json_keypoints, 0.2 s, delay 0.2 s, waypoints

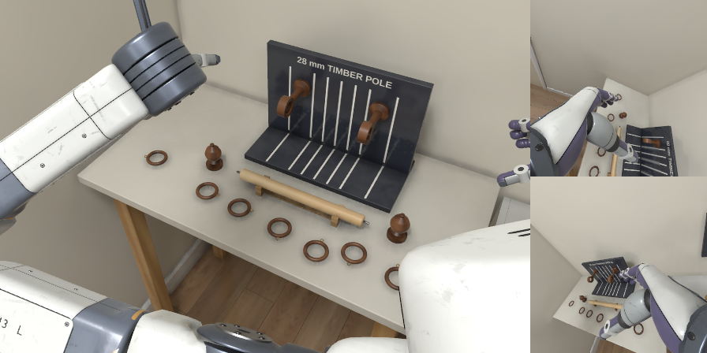R 471 -20 432, 11 87 -49, 99 -14 -3, 96, tips 15 -12 123, 21 106 124, 4 106 125, -13 107 122, -28 104 102. L 434 451 487, 88 -8 -46, 12 -91 40, 96, tips 15 12 123, 21 -106 124, 4 -106 125, -13 -107 122, -28 -104 102. Base. Camera -80 127 866, 66 25 -71, 33 -94 -2
{"right": {"points": [458.1, -123.9, 490.0, 413.5, -11.7, 433.5, 528.3, -28.0, 429.5], "thumb": [14.9, -12.0, 123.1], "index": [21.1, 105.6, 124.2], "middle": [3.9, 106.3, 125.3], "ring": [-12.6, 106.7, 121.6], "little": [-28.1, 104.4, 102.2]}, "left": {"points": [328.1, 460.7, 542.0, 441.2, 398.1, 509.7, 427.0, 503.6, 463.7], "thumb": [15.0, 12.0, 123.1], "index": [21.1, -105.6, 124.2], "middle": [4.0, -106.2, 125.3], "ring": [-12.6, -106.9, 121.5], "little": [-28.2, -104.4, 102.2]}, "base": [0.0, 0.0, 0.000]}

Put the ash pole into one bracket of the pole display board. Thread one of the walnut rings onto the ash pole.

{"right": {"points": [458.3, -124.5, 489.9, 413.7, -12.2, 433.5, 528.5, -28.6, 429.5]}, "left": {"points": [328.5, 460.1, 542.2, 441.6, 397.7, 509.6, 427.2, 503.2, 463.8]}, "base": [39.9, -7.4, 0.200]}
